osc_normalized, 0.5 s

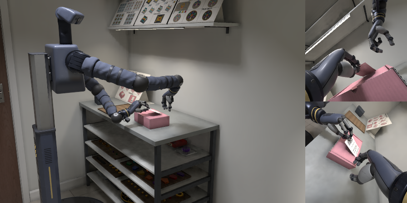R 618 -217 989, 5 0 -100, 5 100 0, 36, tips 15 22 125, 23 73 125, 6 73 125, -10 40 66, -22 39 60. L 539 -86 968, 95 1 -31, -31 0 -95, 0, tips 15 -42 124, 23 -52 125, 6 -53 124, -10 -43 56, -22 -41 51. Base. Camera -323 -1710 1457, 47 85 -23, 87 -49 0

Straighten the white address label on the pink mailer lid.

[0.000, 0.000, 0.000, 0.000, 0.000, 0.000, 0.25, 0.000, 0.000, 0.000, 0.000, 0.000, 0.000, 0.000, 0.000, 0.000, 0.000, 0.000, 0.000, 0.000, 0.000, 0.000, -0.041, -0.002, -0.127, 0.000, 0.000, 0.000, 0.99, -0.008, 0.057, 0.021, 0.011, -0.045, 0.013, 0.002, -0.022, 0.009, 0.000, 0.000, 0.000, 0.000, 0.000, 0.000, 0.000, 0.000, 0.000]
